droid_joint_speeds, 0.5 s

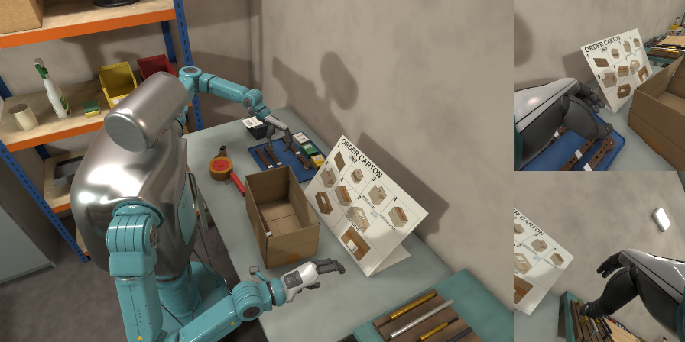R joints 8 38 3 127 30 -30 15, 549 -278 1010, 76 22 -60, 59 13 80, 70, tips 15 4 125, 21 89 125, 4 90 125. L joints 46 86 -44 119 92 -38 37, 468 296 969, -2 -55 -84, -100 3 0, 34, tips 15 -22 124, 21 -71 125, 4 -71 125. Torso joints 269. Base. Camera 369 -682 1795, 1 72 -70, 100 -3 -2

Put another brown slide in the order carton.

[0.00, 0.00, 0.00, 0.00, 0.00, 0.00, 0.00, 0.26, 0.000, 0.000, 0.000, 0.000, 0.000, 0.000, 0.000, 0.000, 0.000, -0.02, -0.22, -0.08, 0.05, -1.37, -0.90, 0.90, 0.64, 0.000, 0.000, 0.000, 0.000, 0.000, 0.000, 0.000, 0.000, 0.000, 0.000, 0.000, 0.000, 0.000]
